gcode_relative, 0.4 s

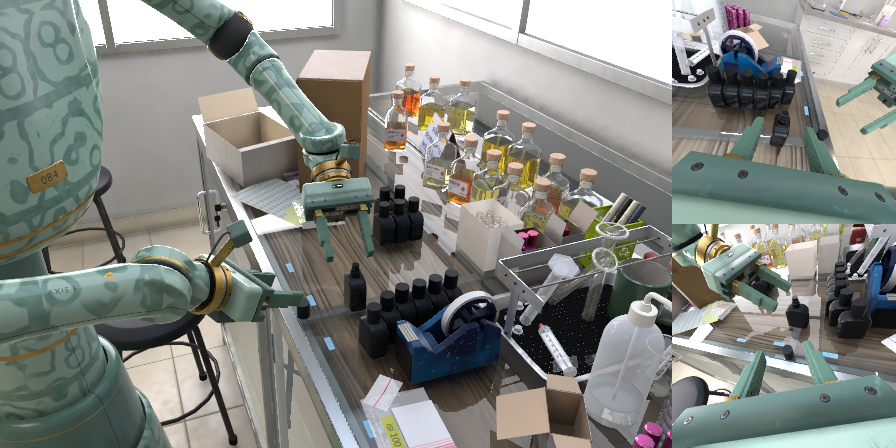R 414 118 75, 29 82 -50, 94 -34 -1, 52. L 467 247 79, 53 -68 -50, -79 -62 0, 55. Camera 771 -468 590, -36 78 -51, 91 42 0

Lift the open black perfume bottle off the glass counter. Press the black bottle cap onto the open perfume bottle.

T1 G91 G1 X8.0 Y24.6 Z-38.7
T2 G91 G1 X16.3 Y-19.9 Z-37.4
